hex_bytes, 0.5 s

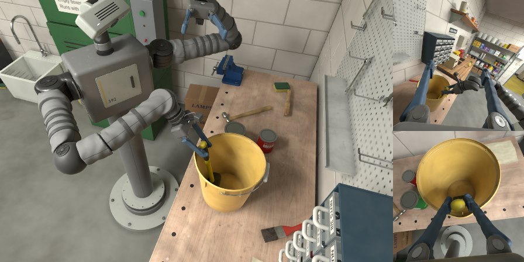R 42 778 597, 58 79 -19, -30 0 -95, 30. L 33 427 822, 9 7 -99, -98 -18 -10, 124. Camera 1045, 1 75 66, 100 -1 0

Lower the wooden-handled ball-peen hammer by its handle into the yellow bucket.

7FB7FD7D18047DC8048907EA7CD7F38057E4803000
